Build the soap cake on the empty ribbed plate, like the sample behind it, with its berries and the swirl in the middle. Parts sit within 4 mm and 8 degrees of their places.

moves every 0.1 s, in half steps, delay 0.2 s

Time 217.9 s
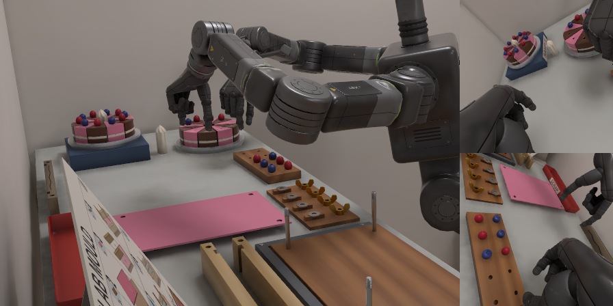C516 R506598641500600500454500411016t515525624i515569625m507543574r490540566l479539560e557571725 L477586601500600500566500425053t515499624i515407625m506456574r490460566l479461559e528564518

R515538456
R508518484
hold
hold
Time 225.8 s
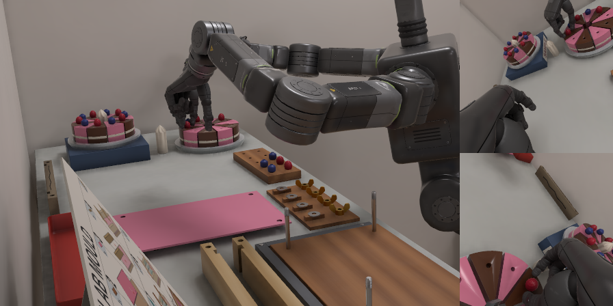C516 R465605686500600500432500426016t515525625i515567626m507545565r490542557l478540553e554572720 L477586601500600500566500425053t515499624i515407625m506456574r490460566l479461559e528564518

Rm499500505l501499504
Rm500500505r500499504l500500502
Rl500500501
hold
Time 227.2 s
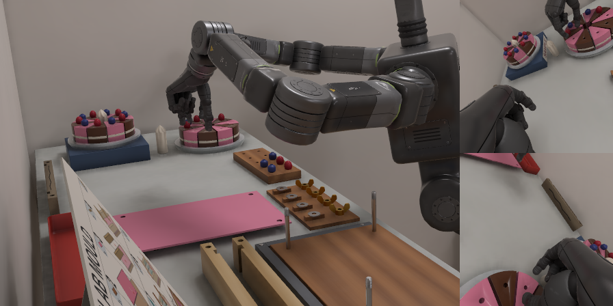C516 R474599676500600500436500423017t515524625i515570626m507543574r490540566l479539559e556571724 L477586601500600500566500425053t515499624i515407625m506456574r490460566l479461559e528564518

R608498390499486498500
R605498390499486498500e499496498
R607498389500486500500e493490490
R606502391499486498500e486490481
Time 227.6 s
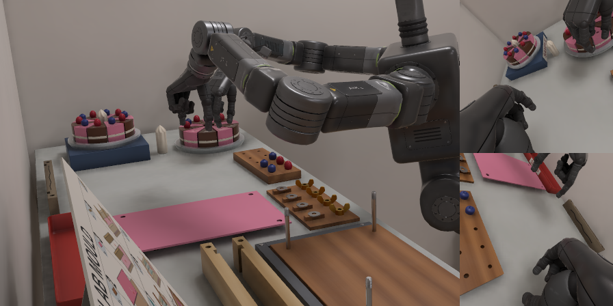C516 R495599655500600500443500418017t515524625i515570626m507543574r490540566l479539559e560571729 L477586601500600500566500425053t515499624i515407625m506456574r490460566l479461559e528564518

R601520398499486498500e482502476
R591540408499488498500e480512473
R566546434500490500500
R540538460
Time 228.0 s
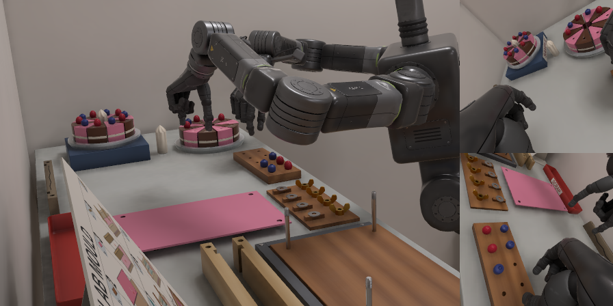C516 R514601635500600501451500413017t515524625i515570626m507543574r490540566l479539559e557570726 L477586601500600500566500425053t515499624i515407625m506456574r490460566l479461559e528564518

R516520485
hold
hold
hold
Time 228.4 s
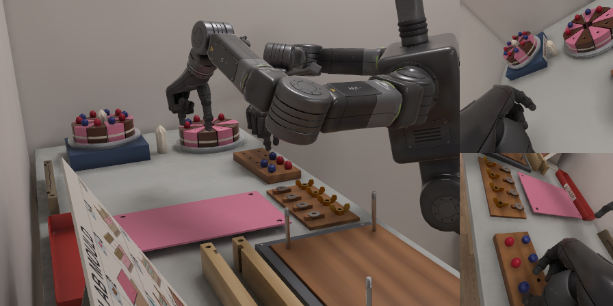C516 R521608627500600501454500411017t515524625i515570626m507543574r490540566l479539559e555572722 L477586601500600500566500425053t515499624i515407625m506456574r490460566l479461559e528564519

R503498500
R503500500
R504508502
R504516502
R502524503
R501526502
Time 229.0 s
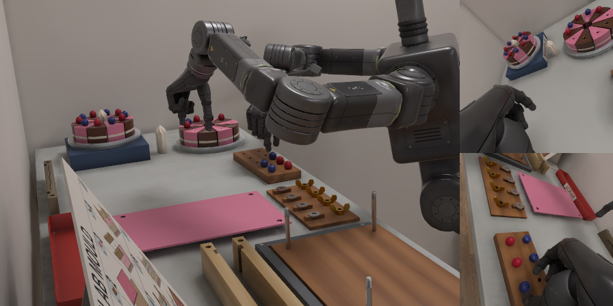C516 R521609627500600501454500411017t515524625i515570626m507543574r490540566l479539559e555573722 L477586601500600500566500425053t515499624i515407625m506456574r490460566l479461559e528564518

R501522502
R503516500
hold
hold
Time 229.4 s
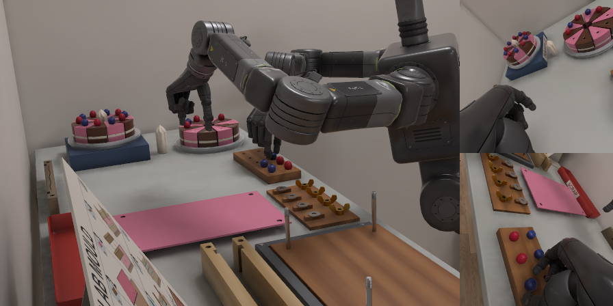C516 R521614627500600500454500411017t515524625i515570626m507543574r490540566l479539559e555576723 L477586601500600500566500425053t515499624i515407625m506456574r490460566l479461559e528564518

hold
Rt500506500i500494500
hold
Ri500494500
Rt500505500i501494500
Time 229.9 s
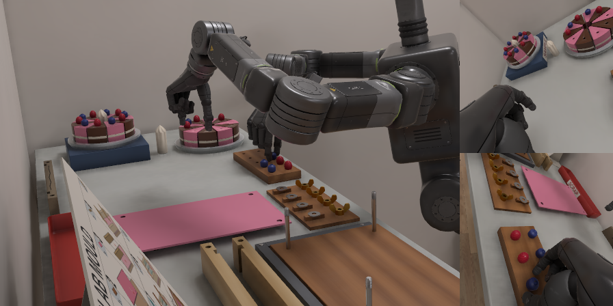C516 R521615627500600500454500411013t515527625i515567626m507543574r490540566l479539559e555577723 L477586601500600500566500425053t515499624i515407625m506456574r490460566l479461559e528564518

Rt500504500i501494500
Rt500505500i501494500
Rt500503499i500496499
Rt500507497i501492497m500500499r500500498l500500499
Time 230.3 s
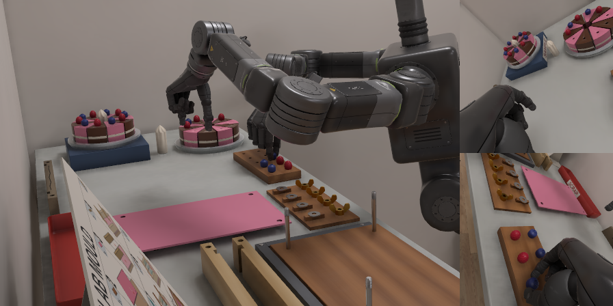C516 R521615627500600500454500411006t515531625i516561626m507544574r490540566l479539559e555577723 L477586601500600500566500425053t515499624i515407625m506456574r490460566l479461559e528564518

Rt501511496i502489496m500500497r500500497l501500497
Rt501512496i502489496
Rt501513496i502489496m500500497r500500497
Rt501512497m500500497r500500497l500500498
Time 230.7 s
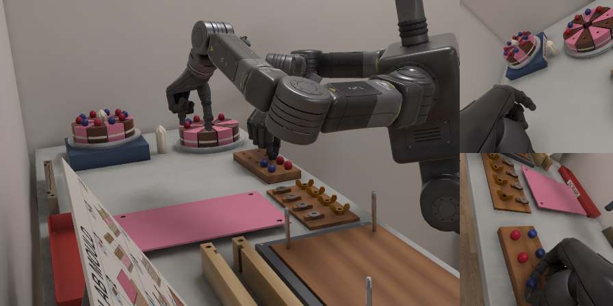C516 R521615627500600501454500411005t515532624i516560626m507544572r490540564l479539557e555577723 L477586601500600500566500425053t515499624i515407625m506456574r490460566l479461559e528564518

Rm500500497l500500498
Rm500500497r500500497l500500498
Rm500500497r500500497l501501498
hold
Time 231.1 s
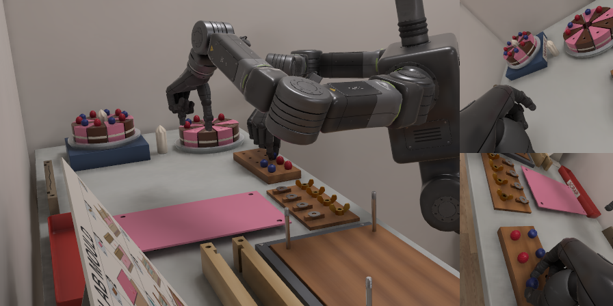C516 R521615627500600501454500411004t515532624i516560625m507544569r490540561l479540555e555577723 L477586601500600500566500425053t515499624i515407625m506456574r490460566l479461559e528564518

R501488502m500500497r500501498l500501498
R501472504
R496442518
R488422541m500501498r499501498l500501499
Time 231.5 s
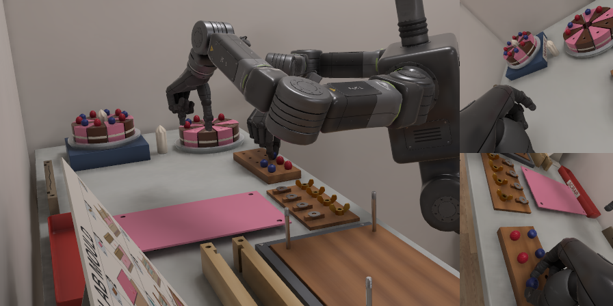C516 R521614627500600501454500411004t515532624i516560625m507544565r491540558l479541553e555576723 L477586601500600500566500425053t515499624i515407625m506456574r490460566l479461559e528564518

R474420576
R463438607e542482553
R455464628r500502499e548498559
R451484636e549510556
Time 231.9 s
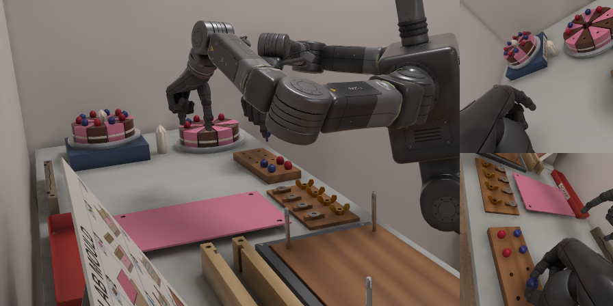C516 R517601637500600501454500411005t515532624i516560625m507545563r490541556l478542551e558571726 L477586601500600500566500425053t515499624i515407625m506456574r490460566l479461559e528564518

R453498635e545518547
R451498636500500500500e541514539
R451498636e531510529
R453498635e523508521
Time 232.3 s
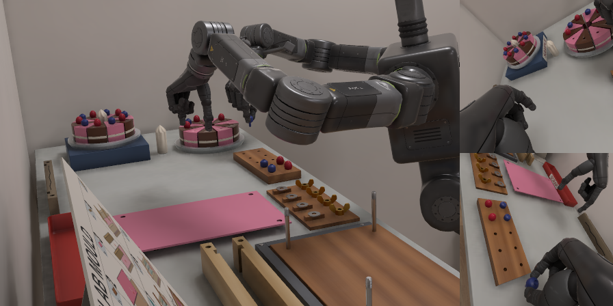C516 R508598662500600500454500411005t515532624i516560625m507545563r490543556l478542551e567572737 L477586602500600500566500425053t515499624i515407625m506456574r490460566l479461559e528564518

R455498628e515506514
R460498614e506500505
R474498582
R486498545t502512496
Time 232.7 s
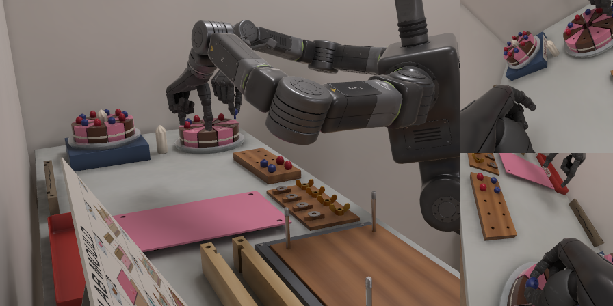C516 R498598687500600500454500411005t515532624i516560625m507545563r490543556l478542551e572574742 L477586602500600500566500425053t515499624i515407625m506456574r490460566l479461559e528564518

R496498518
hold
hold
hold
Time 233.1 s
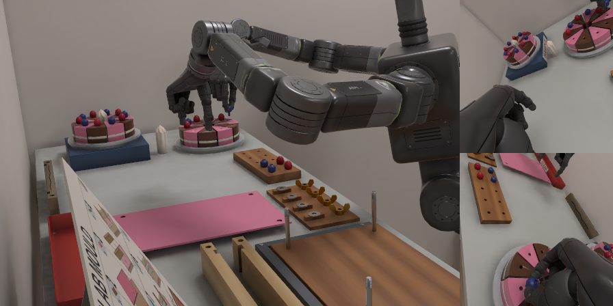C516 R495598696500600500454500411005t516533624i516560625m507545563r490543556l478542551e573574742 L477586602500600500566500425053t515499624i515407625m506456574r490460566l479461559e528564518

R504506499
R504514499
R503520500
R502518499
R502514499
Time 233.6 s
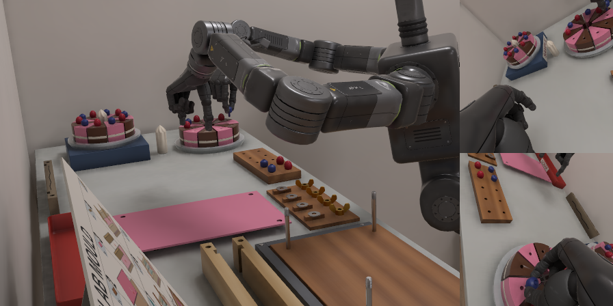C516 R495599696500600500454500411005t516533624i516560625m507545563r490543556l478542551e573574742 L477586601500600500566500425053t515499624i515407625m506456574r490460566l479461559e528564518

R503510500
R503508500
R503508500
hold
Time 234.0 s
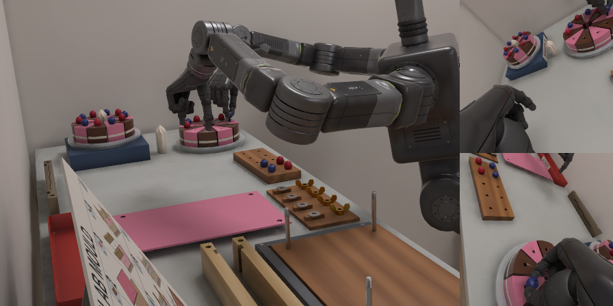C516 R495602696500600500454500411005t516533624i516560625m507545563r490543556l478542551e573576742 L477586602500600500566500425053t515499624i515407625m506456574r490460566l479461559e528564518

hold
hold
R503502500
R503506500
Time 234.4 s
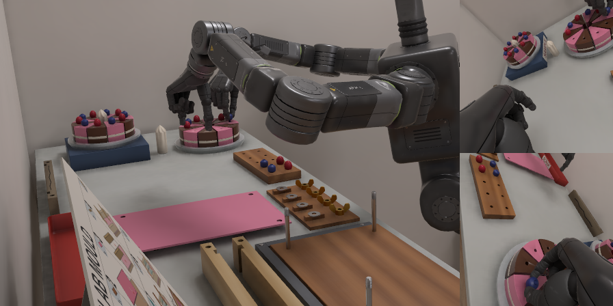C516 R495604696500600500454500411005t516533624i516560625m507545563r490543556l478542551e574577743 L477586602500600500566500425053t515499624i515407625m506456574r490460566l479461559e528564518

R501508502
R501504502t502508498i501491497
Rt500503499i500497499
Rt500499500i500501500
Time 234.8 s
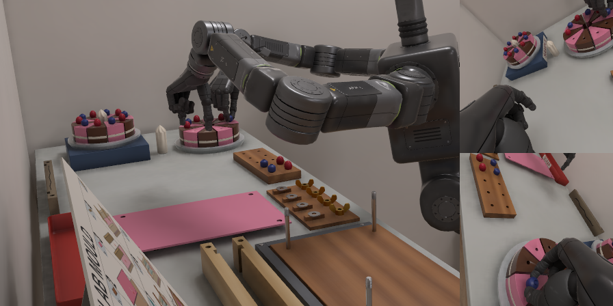C516 R495605696500600500454500411005t516533624i516560625m507545563r490543556l478542551e574577743 L477586602500600500566500425053t515499624i515407625m506456574r490460566l479461559e528564518

Ri500501500
R503498500t500498500i500502500
Rt500498500i500502500
Rt500495500i500506500m500500502r500499501l500499501
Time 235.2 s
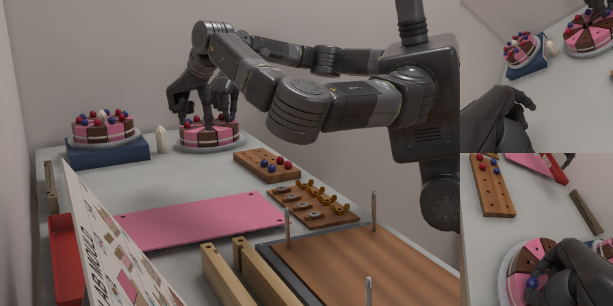C516 R495605696500600500454500411007t516531624i516562626m507545563r490543556l478542551e574578743 L477586602500600500566500425053t515499624i515407625m506456574r490460566l479461559e528564518

Rt499496500m500500504r500499502l500498504
Ri499504500m500500506r500498506l500499503
Ri499501500m499500506r500499504l501498504
Rm499500506r500498504l501499504
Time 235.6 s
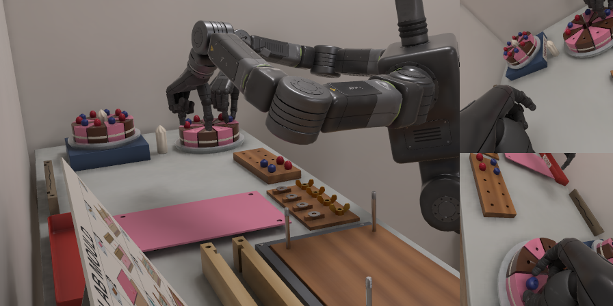C516 R495605696500600500454500411014t516527624i516567626m507545566r490542557l478540553e574578743 L477586602500600500566500425053t515499624i515407625m506456574r490460566l479461559e528564518

Rm500500502r500498503l501499504
Rm500500502r500499503
Rm500500502l500500502
R503496500r500500502
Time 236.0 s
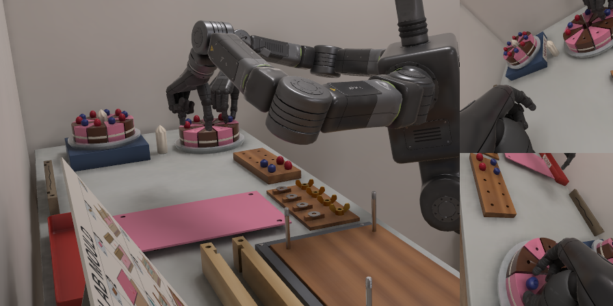C516 R495605696500600500454500411015t515526624i515568626m506544571r490539563l479539558e574578743 L477586602500600500566500425053t515499624i515407625m506456574r490460566l479461559e528564518

R502488499r500500502
R502476496m500499501r500501501
R506464481r500501501
R512460459t500499500i500501499
R520470423e487482490
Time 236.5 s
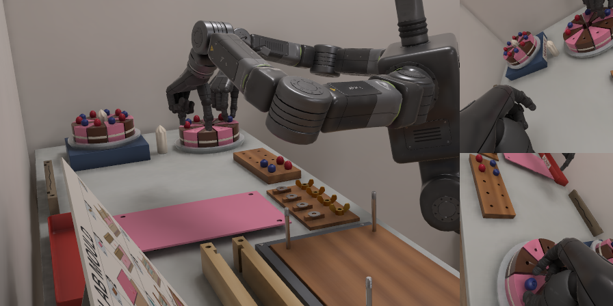C516 R495604696500600500454500411015t515526624i515568626m506544573r490540566l479539560e573577742 L477586602500600500566500425053t515499624i515407625m506456574r490460566l479461559e528564518

R527486393i500501500e482486486
R533496373e473492477
R534498365e467494469
R533496363e461490461
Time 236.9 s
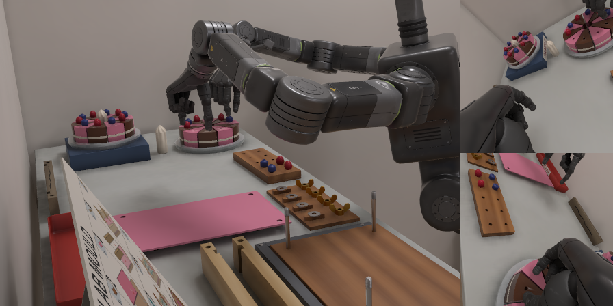C516 R498598683500600500454500411016t515525624i515569625m506543574r490540566l479539560e571573741 L477586602500600500566500425053t515499624i515407625m506456574r490460566l479461559e528564518

R536498361e455486453
R535500362e451486444
R535498362e449484438
R535500362e448484429
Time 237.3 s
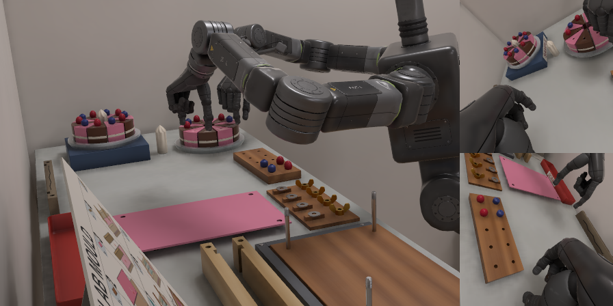C516 R504598657500600501454500411016t515525624i515569626m506543574r490540566l479539560e564571734 L477586601500600500566500425053t515499624i515407625m506456574r490460566l479461559e528564518

R536506367e450486423
R531524375e454496422
R529544389e462508429
R523550423
